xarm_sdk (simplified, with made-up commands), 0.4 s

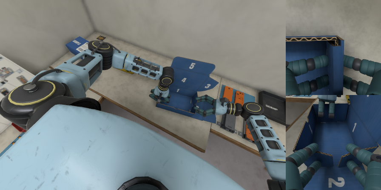R 449 -159 61, -10 88 -47, 99 12 1, 48, tips 19 -34 131, 19 30 130, -19 34 131, -19 -33 130. L 389 63 16, -13 -2 -99, -15 99 0, 11, tips 19 14 106, 19 -13 105, -19 -12 104, -19 14 105. Base. Head 29 63. Camera 108 29 601, 40 22 -89, 48 -88 0
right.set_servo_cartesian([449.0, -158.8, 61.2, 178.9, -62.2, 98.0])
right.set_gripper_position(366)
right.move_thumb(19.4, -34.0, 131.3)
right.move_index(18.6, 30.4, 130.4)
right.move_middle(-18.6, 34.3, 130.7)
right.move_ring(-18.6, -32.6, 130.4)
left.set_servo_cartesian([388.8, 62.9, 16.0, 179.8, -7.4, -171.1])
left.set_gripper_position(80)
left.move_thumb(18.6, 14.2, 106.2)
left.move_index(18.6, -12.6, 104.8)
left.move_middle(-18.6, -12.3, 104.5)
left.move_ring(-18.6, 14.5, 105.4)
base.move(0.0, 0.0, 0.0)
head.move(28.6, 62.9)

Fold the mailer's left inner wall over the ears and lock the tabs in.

right.set_servo_cartesian([449.0, -157.5, 58.5, 179.2, -62.2, 97.7])
right.set_gripper_position(407)
right.move_thumb(18.8, -34.7, 130.5)
right.move_index(18.6, 34.5, 131.0)
right.move_middle(-18.6, 34.1, 130.7)
right.move_ring(-18.6, -34.8, 131.5)
left.set_servo_cartesian([387.5, 62.9, 13.0, 179.8, -7.6, -171.4])
left.set_gripper_position(0)
left.move_thumb(18.6, 8.9, 101.9)
left.move_index(18.6, -4.6, 99.8)
left.move_middle(-18.6, -5.1, 100.3)
left.move_ring(-18.6, 3.8, 99.1)
